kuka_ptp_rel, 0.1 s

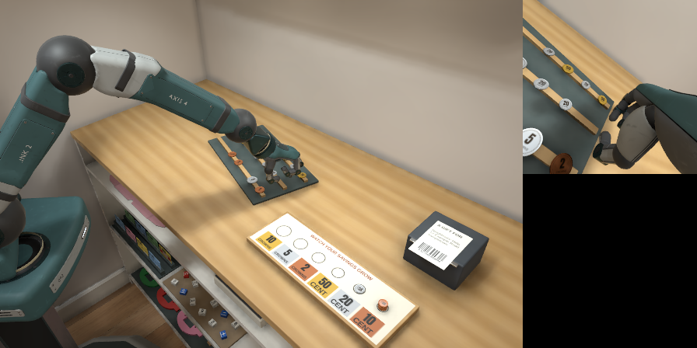R joints -25 35 96 12 0, 629 277 42, 0 0 -100, 91 42 0, 12, tips 18 28 107, 17 66 108, 6 43 74. Torso joints 553. Camera 605 -563 694, -3 80 -60, 100 0 -6

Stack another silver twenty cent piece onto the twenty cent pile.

PTP_REL {A1 -1.45, A2 0.41, A3 0.10, A4 -0.95, A5 -0.17}
GRIP(12.3)
